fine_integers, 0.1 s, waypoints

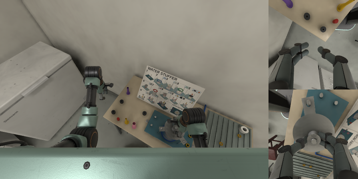R 282 -257 957, 0 1 -100, 100 -9 0, 24, tips 0 -21 145, 12 21 146, -12 21 146. L 498 210 992, 0 0 -100, -100 1 0, 24, tips 0 21 145, 12 -20 146, -12 -20 147. Base. Head 0 57. Camera 122 0 1654, 54 0 -84, 0 -100 0
28210,-25739,95701,-23170,-21180,-98,2448,0,-2101,14487,1152,2065,14641,-1151,2050,14614,49823,20995,99205,22131,-22279,30,2407,0,2100,14550,1152,-2035,14629,-1151,-1998,14693,0,0,0,7,10010

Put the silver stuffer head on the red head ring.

28044,-25774,95603,-23122,-21189,-2,1031,0,365,13385,1151,98,13925,-1152,97,13910,49760,20985,99233,22109,-22255,35,2430,0,2047,14547,1152,-2024,14634,-1151,-1987,14698,-93,-35,-2,-81,10003
